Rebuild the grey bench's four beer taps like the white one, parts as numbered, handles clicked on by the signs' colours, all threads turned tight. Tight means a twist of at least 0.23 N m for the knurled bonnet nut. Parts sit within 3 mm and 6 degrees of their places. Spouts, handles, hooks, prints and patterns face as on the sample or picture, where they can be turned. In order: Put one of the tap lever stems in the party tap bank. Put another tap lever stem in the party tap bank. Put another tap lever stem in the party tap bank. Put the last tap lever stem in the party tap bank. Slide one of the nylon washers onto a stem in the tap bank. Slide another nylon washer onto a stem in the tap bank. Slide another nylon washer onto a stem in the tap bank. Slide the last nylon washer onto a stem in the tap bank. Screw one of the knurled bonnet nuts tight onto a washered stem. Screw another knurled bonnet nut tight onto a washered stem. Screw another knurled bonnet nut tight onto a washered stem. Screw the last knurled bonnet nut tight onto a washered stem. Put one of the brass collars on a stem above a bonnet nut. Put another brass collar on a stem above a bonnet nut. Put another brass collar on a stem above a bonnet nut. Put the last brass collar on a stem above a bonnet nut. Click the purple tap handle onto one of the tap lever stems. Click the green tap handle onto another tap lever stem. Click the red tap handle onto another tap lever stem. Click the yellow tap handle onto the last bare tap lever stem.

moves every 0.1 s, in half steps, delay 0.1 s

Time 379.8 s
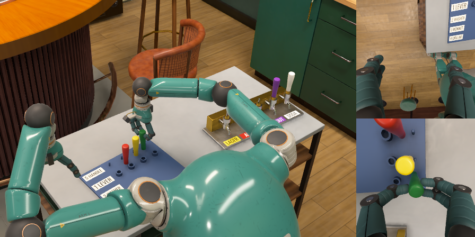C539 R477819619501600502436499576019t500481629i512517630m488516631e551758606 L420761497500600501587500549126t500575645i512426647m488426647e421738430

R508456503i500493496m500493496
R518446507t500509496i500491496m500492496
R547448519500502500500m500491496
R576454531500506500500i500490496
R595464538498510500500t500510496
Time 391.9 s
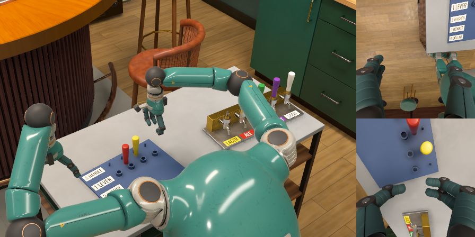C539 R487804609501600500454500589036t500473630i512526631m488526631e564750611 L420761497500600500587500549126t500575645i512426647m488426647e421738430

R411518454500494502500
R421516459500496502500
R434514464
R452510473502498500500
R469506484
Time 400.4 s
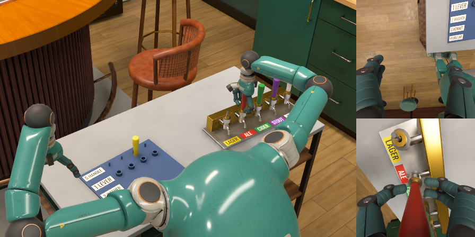C539 R578810654501600501465499594031t500475629i512523631m488523630e631747601 L420761496500600501587499549126t500575645i512426647m488426647e421738430

R504528500
R504526500
R504518500
R502506498
R502482500e500486498
R502456500 Le500500500
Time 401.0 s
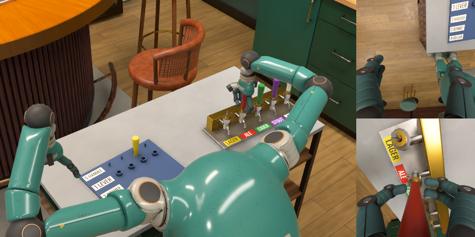C539 R579809654501600500465500594031t500475629i512523631m488523630e631747601 L420761496500600500587499549126t500575645i512426647m488426647e421738430

R500436500
R500438498t500505500i500496500m500496500
R500444502i500495500m500495500
R500466500t500505500i500495500
R498482500t500503500i500495500m500495500
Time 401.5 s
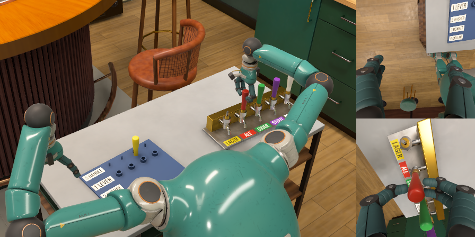C539 R579794654501600500465500594023t500479629i512519630m488519630e630743601 L420761497500600501587500550126t500575645i512426647m488426647e421738430

Rt500498500i500495500m500495500
Rt500497500i500495500m500499500
Rt500503498i500498499m500498499
R500498500t500512494i500494496m500493496
R500496500t500516492i500492495m500490495
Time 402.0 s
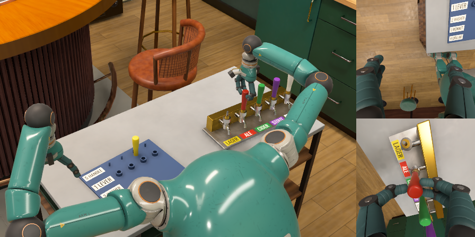C539 R579793654501600500465500594021t500479629i512516631m488517630e630742601 L420761497500600501587500549126t500575645i512426647m488426647e421738430

R500496500t500513493i500491495m500490495
R500494500t500514492i500489494m500488494
Rt500515490i500487492m500486492
Rt500517489i500486491m500485491
R500494498
Rt500519489i500483491m500482491
hold
R500496500
R500500500t500514492i500487493m500486493
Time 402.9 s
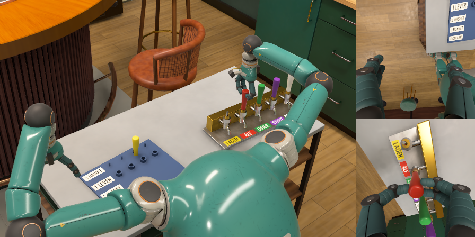C539 R579793654501600500465500594018t500482630i512516632m488517632e630742601 L420761497500600501587500549126t500575645i512426647m488426647e421738430

Rt500505497i500495497m500495497
Rt500499500i500501500m500501500
Rt500498500i500502500m500502500
Rt500497500i500504500m500504500
Rt500496499i500505499m500505499
Rt500495500i500506499m500505499
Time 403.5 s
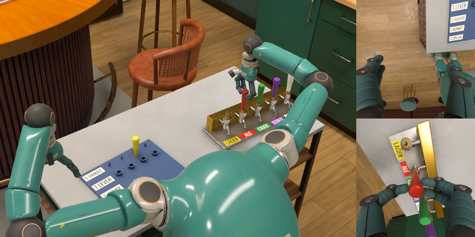C539 R579793654501600500465500594024t500479630i512519632m488519632e630742601 L420761497500600501587500549126t500575645i512426647m488426647e421738430

Ri500504499
Rt500499500
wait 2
Rt500501500
hold
Rm500499500
hold
R500498500
R500484500
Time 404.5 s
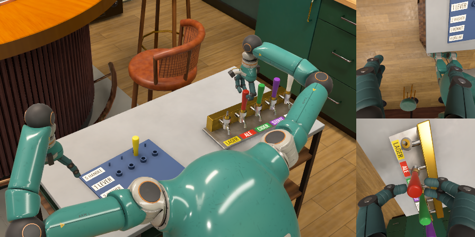C539 R579793654501600500465500594031t500476629i512524631m488523631e630742601 L420761497500600501587500549126t500575645i512426647m488426647e421738430

R498468498t500497500i500503500m500503500
R486466493
R469476486i500502500
R442494476e475492512
R422510467
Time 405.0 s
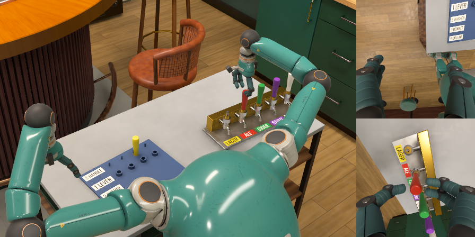C539 R574786652501600500465500594036t500473630i512526631m488526631e628741602 L420761497500600501587500549126t500575645i512426647m488426647e421738430

R411518462
R407520462
R405522460
R403522460
R405522460
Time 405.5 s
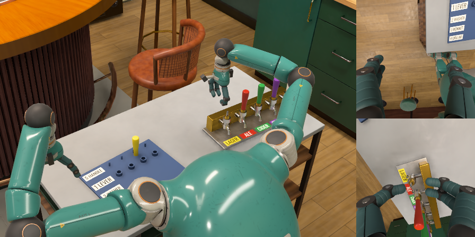C539 R549792641501600500465500594036t500473629i512526631m488526631e616743608 L420761497500600501587500549126t500575645i512426647m488426647e421738430

R405522460
R407522460
R405520460e425506513
R405520460
R407522460
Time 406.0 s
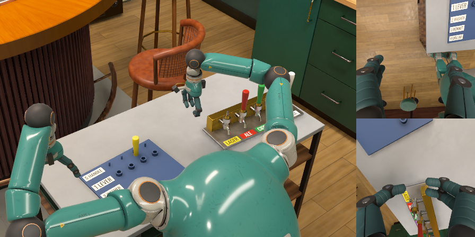C539 R522797631501600500465500594036t500473629i512526631m488526631e596746613 L420761497500600501587500549126t500575645i512426647m488426647e421738430

R407524460
R407522460
R405520460
R405520460
R407522460
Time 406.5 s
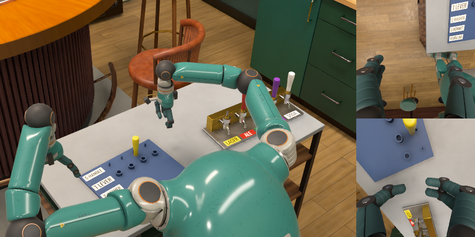C539 R496803620502600500465500594036t500473629i512526631m488526631e572750613 L420761497500600500587500549126t500575645i512426647m488426647e421738430

R407522460
R418518465
R430516470
R449512479
R467506486
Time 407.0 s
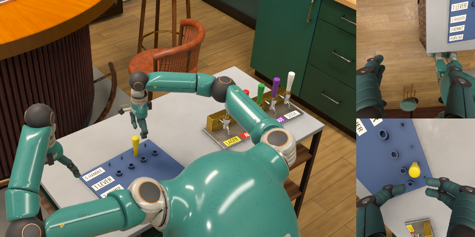C539 R474809610502600501465500594036t500473629i512526631m488526631e549753605 L420761497500600501587500549126t500575645i512426647m488426647e421738430

R484502493
hold
R500500500500502500500
hold
hold
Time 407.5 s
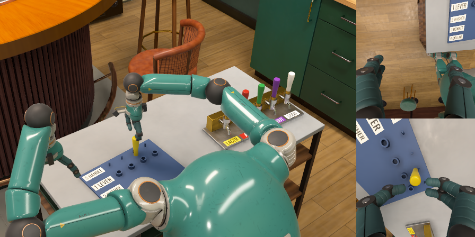C539 R471809609501600501466500594036t500473629i512526631m488526631e544753603 L420761497500600501587500549126t500575645i512426647m488426647e421738430

R502510500500500502500
R502520500
R502530502
R500534502
R500534500
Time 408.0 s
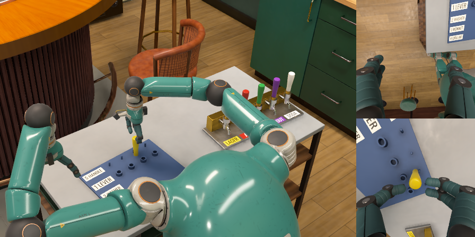C539 R471814609501600501466499594036t500473629i512526631m488526631e545755603 L420761497500600501587500549126t500575645i512426647m488426647e421738430

R500528500t500506500i500496500m500495500
R500518500t500507500i500495500
R500512500i500495500m500495500
Ri500495500m500495500
Ri500495500m500495500
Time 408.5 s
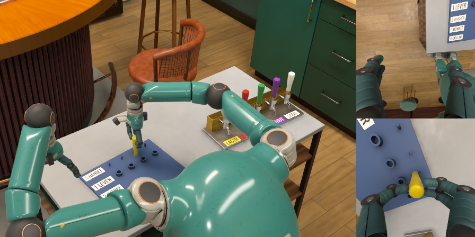C539 R471820609501600501466499594025t500479630i512521631m488521631e545759603 L420761497500600501587500549126t500575645i512426647m488426647e421738430

Rt500501500i500495500m500495500
Rt500498500i500495500m500498500
Ri500495500m500500499
Rt500504497i500497498m500496498
Rt500510495i500495497m500493497
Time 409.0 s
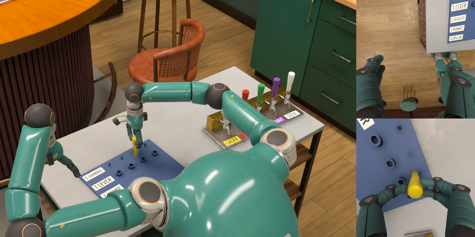C539 R471820609501600501466499594021t500478630i512515631m488517630e545759603 L420761497500600501587500549126t500575645i512426647m488426647e421738430

Rt500509496i500497497
R500498500t500508496i500495497m500494497
R500488500t500507497m500493497
R500476500t500509496i500492496m500491496
R508464501
